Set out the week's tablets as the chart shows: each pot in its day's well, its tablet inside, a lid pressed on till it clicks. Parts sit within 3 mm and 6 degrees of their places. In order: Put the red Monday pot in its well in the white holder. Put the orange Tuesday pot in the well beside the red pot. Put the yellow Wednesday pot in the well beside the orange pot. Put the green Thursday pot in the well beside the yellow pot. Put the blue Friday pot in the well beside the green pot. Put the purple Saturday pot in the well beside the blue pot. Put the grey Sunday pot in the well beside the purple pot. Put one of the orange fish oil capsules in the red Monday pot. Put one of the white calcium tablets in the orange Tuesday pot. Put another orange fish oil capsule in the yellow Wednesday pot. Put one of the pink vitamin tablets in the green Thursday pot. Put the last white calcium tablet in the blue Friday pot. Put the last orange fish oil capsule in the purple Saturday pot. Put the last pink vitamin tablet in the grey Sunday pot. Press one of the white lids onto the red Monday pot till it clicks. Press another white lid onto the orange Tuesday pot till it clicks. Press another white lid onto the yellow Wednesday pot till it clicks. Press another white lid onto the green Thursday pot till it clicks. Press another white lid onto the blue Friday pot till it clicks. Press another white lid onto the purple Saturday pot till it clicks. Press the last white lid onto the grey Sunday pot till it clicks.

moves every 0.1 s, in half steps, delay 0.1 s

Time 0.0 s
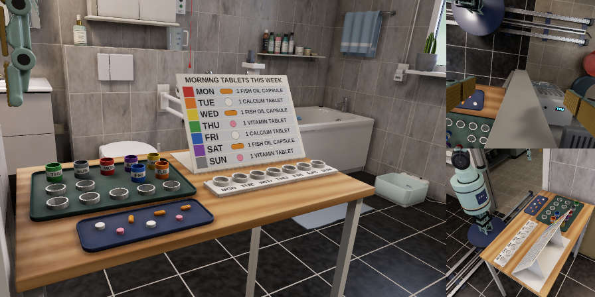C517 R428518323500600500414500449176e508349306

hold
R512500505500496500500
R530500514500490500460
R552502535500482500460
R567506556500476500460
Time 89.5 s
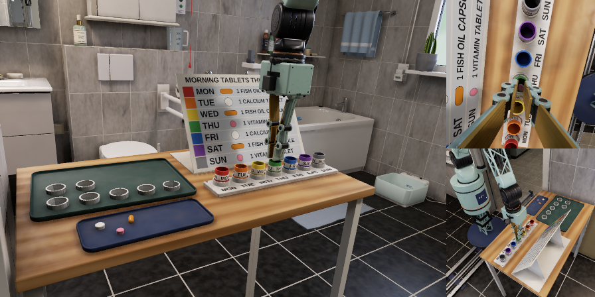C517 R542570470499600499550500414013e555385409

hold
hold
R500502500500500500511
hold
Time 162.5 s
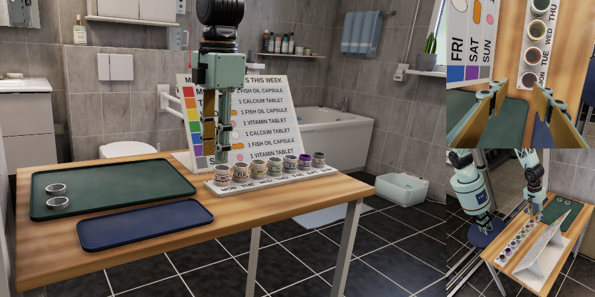C517 R494565448502600501550500413055e521380391

R396502449
R395502452
R397500450
R395500452
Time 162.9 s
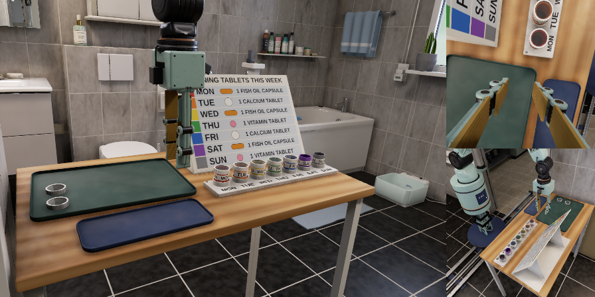C517 R471565437502600501550500413055e507381384

R394500450
R394502450
R396502449
R396504449
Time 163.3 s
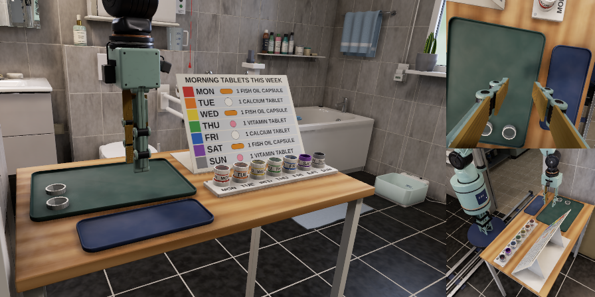C517 R449565426502600501550500413055e494384376

R397506450
R395514452
R402524454
R419534461
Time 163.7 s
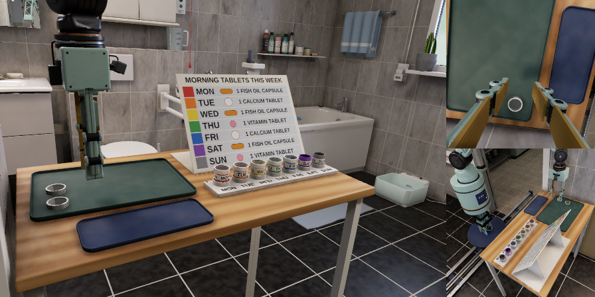C517 R428567416502600501550500413055e481390369

R443544472
R467542485
R488532495
R498516501
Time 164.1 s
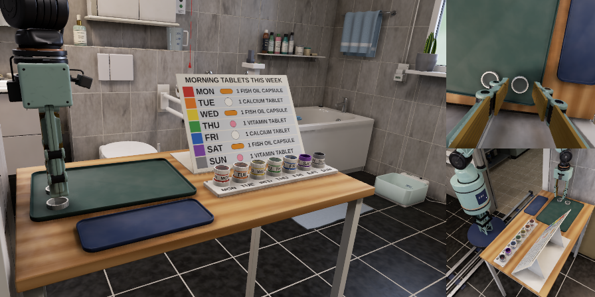C517 R417575410502600501550499413055e474397368

hold
hold
hold
R500510500
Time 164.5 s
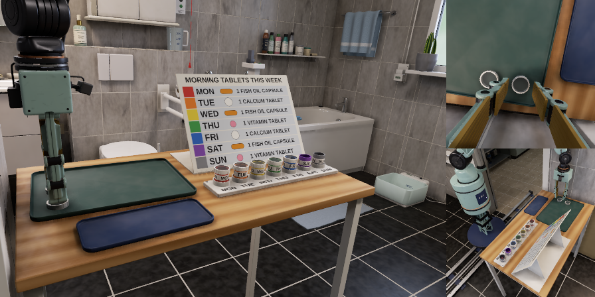C517 R417576411500600500550500413055e474397368

R500520500
R500524500
R500520500
R500514500
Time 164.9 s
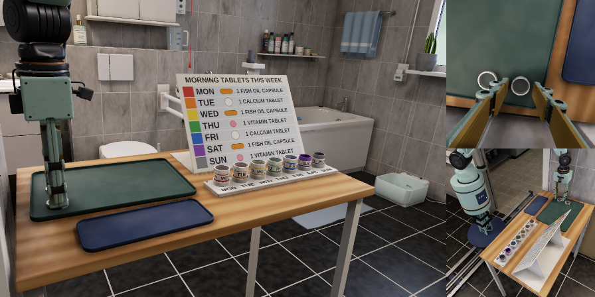C517 R417580411500600500550500413055e472400370

R500510500
hold
R500502500
R500502500500500500460
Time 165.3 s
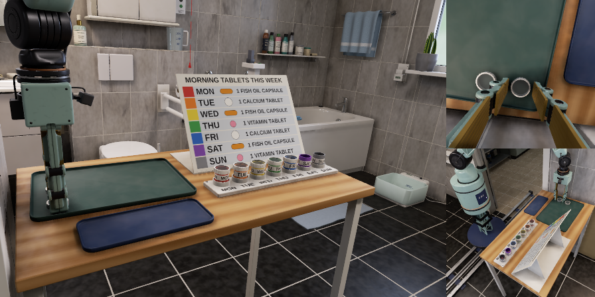C517 R417582411500600500550500413055e472401370

R500500500500500500460
R500500500500500500460
R500500500500500500460
R500500500500500500460
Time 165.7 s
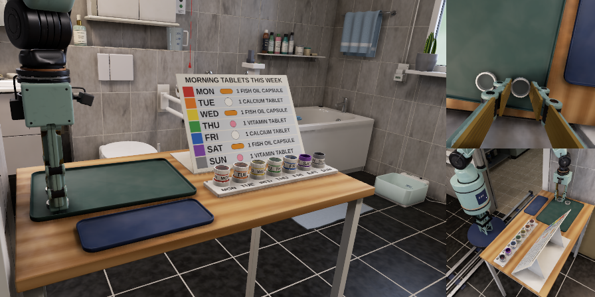C517 R417582411500600500550500413041e472401370

R500500500500500500490
R500498500500500500490
R501482502500500500490
R507460502
R526438512
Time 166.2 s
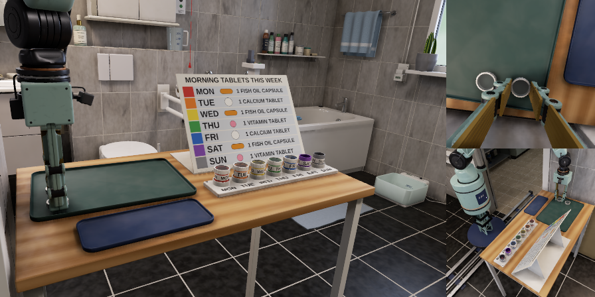C517 R417580411500600500550500413041e474398369

R549430525
R572442537
R588460544
R595480546
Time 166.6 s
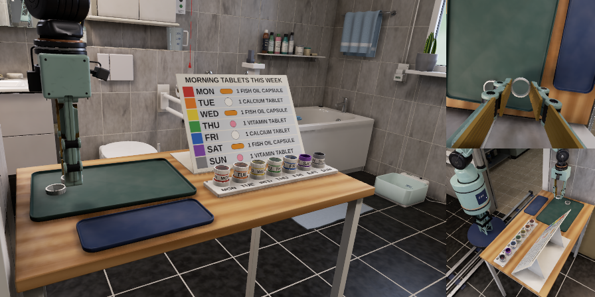C517 R429567416499600501550501414041e486387371

R599488548
R599496548
R598500549
R599500548
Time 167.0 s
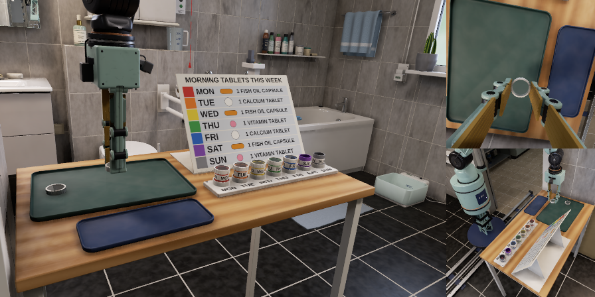C517 R449565426499600500550500414041e499383378

R600500549500500497500
R600500549
R599500551
R599500548
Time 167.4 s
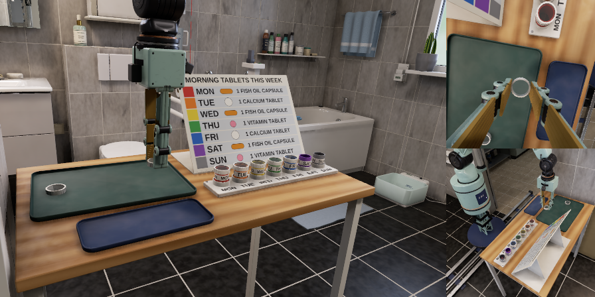C517 R470564437499600499550500414041e512381386

R599500548
R598500549
R598500549
R599500548
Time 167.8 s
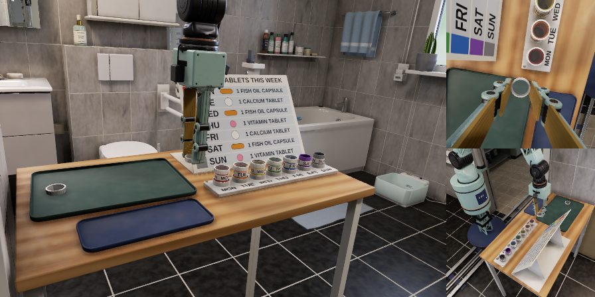C517 R491564447498600499550500414041e525380393

R599500548
R599500548
R599502548
R599500548
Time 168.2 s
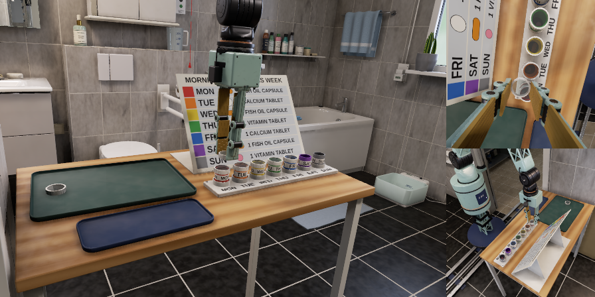C517 R512564457499600499550500414041e539380400

R599500551
R599500551
R599500551
R599502548
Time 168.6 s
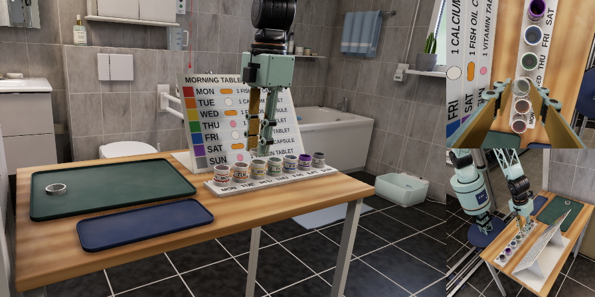C517 R533564468499600499550500414041e553382406

R599502548
R596504548
R593506547
R581510542
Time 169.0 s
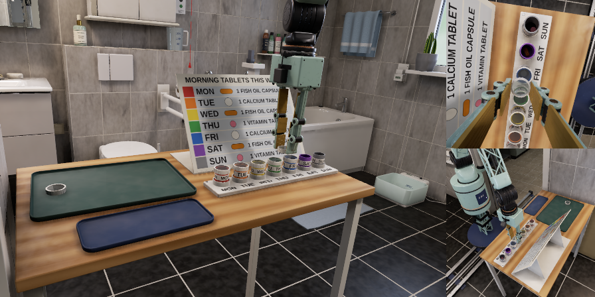C517 R554565478499600499550500414041e566385411

R566512533
R541516521
R522516511
R507510505
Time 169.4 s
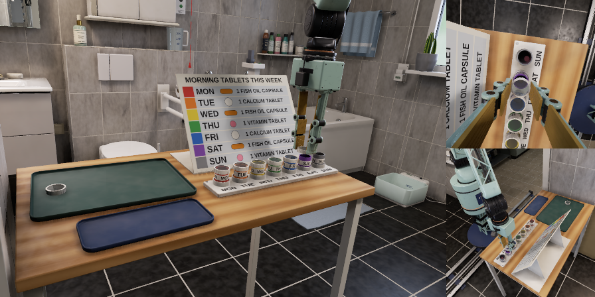C517 R567568484499600499550500414041e572388415

hold
R498500501
hold
hold
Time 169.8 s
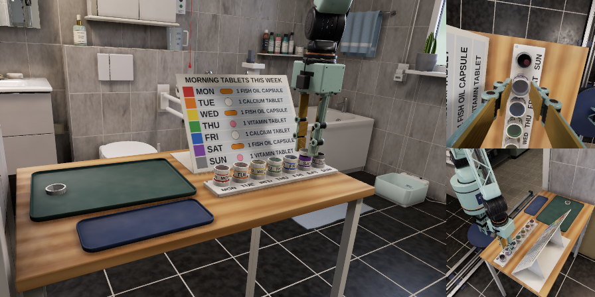C517 R567568484500600500550500414041e572388415

R500504500
R500510500
R500516500
R500516500
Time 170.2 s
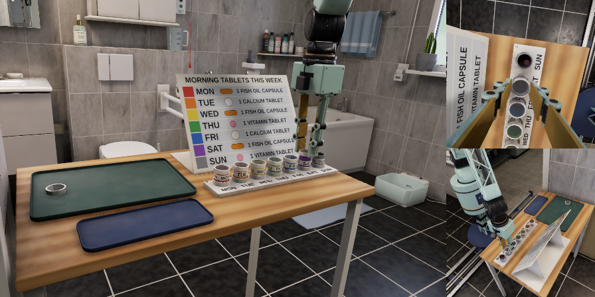C517 R567570484500600500550500414041e572390416

R500516500
R500518500
R499522498
R499528498
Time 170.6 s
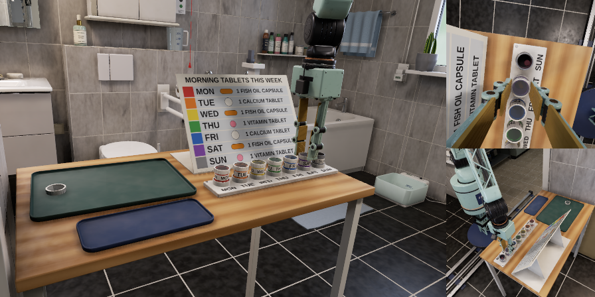C517 R567572484500600500550500414041e571391417

R500526500
R500524500
hold
hold
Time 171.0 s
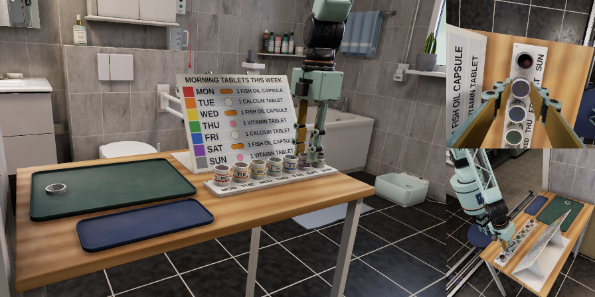C517 R567573484500600500550500414041e571392418

R500508500500500500510
R500502500500500500514
R500500500
hold
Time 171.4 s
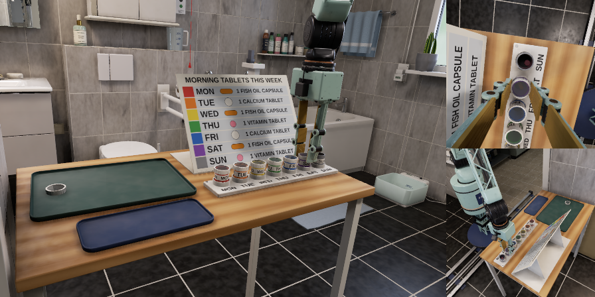C517 R567573484500600500550500414040e571392417

hold
hold
hold
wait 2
R499480498
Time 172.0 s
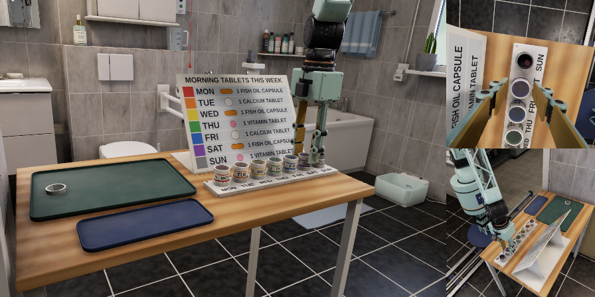C517 R567573484500600500550500414055e571392417

R492462496
R459458485
R423474473
R401484465
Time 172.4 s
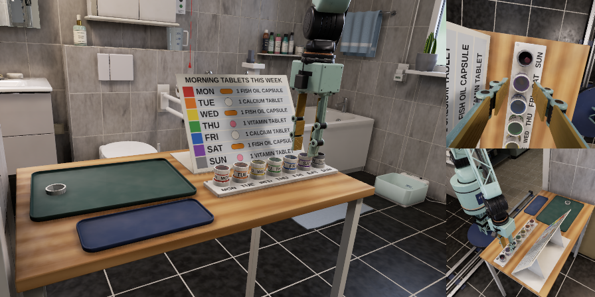C517 R562567483500600501550501414055e566386412

R397490463
R396496461
R396500461
R394498463
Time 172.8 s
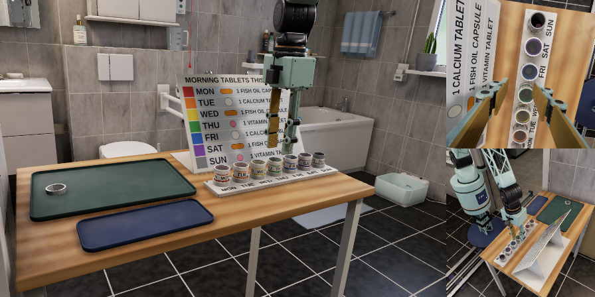C517 R540565474501600501550500414055e552383407

R394500463
R396500461
R397502463
R396502461
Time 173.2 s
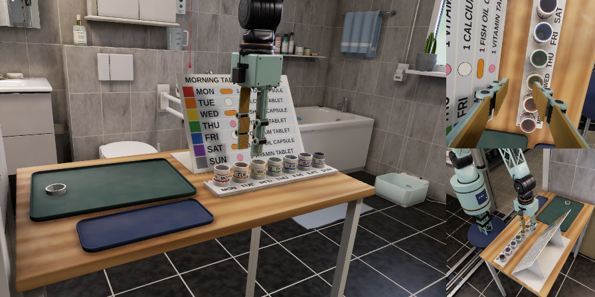C517 R517565467501600501550500414055e537383402

R396500461
R396500461
R395500464
R395500464
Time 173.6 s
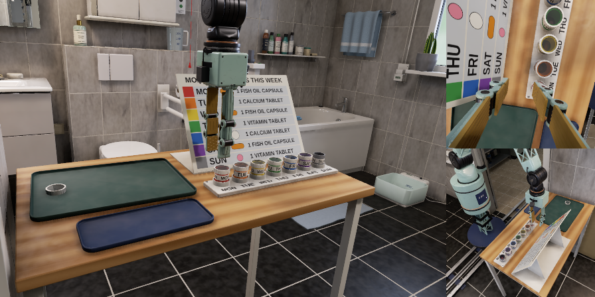C517 R495565458502600501550500414055e523384397

R394500463
R396500461
R397500463
R397500463
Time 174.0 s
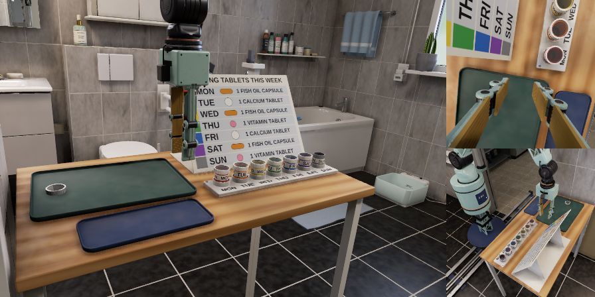C517 R473565451502600501550500414055e510386391

R396502461
R394502463
R395500464
R397500463
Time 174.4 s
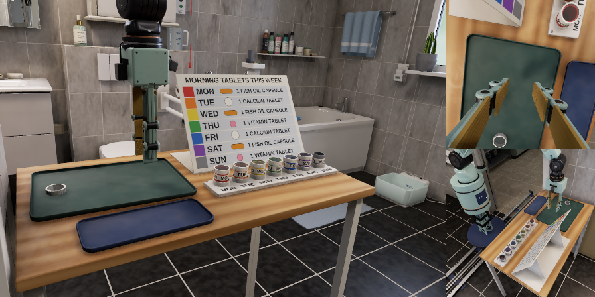C517 R451565443501600500550500414055e497389385

R396502461
R396504461
R395508464
R398516465
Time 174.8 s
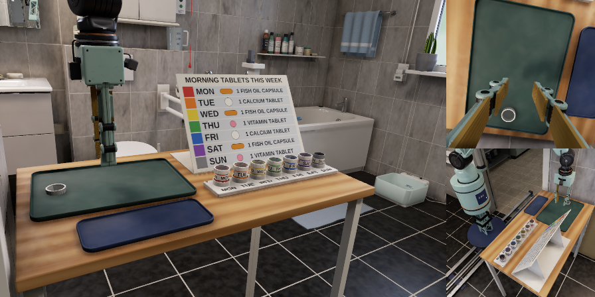C517 R429565435502600500550499414055e485395379

R402526466
R423534473
R445542480
R471540490
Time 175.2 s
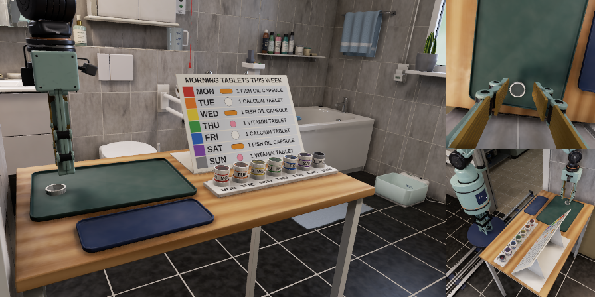C517 R410571428502600500550499414055e473404376

R489530496
R498514501
R501506502
hold
